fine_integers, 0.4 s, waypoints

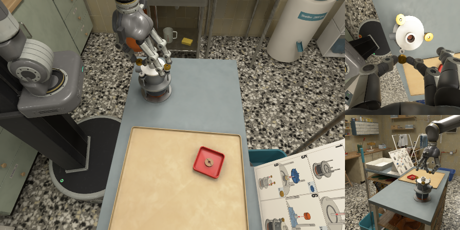R 429 -65 1080, 0 0 -100, 88 -48 0, 20, tips 0 -23 175, 30 94 176, 0 20 178, -30 95 176. Camera 476 -603 1563, 6 53 -85, 99 -14 -2
42935,-6537,107997,27039,15980,14,1973,0,-2327,17546,3034,9414,17575,0,1976,17758,-3034,9495,17622

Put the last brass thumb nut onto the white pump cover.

42941,-6531,107781,27047,15980,-10,505,0,-1345,17177,3034,9399,17580,0,472,17196,-3034,9528,17629
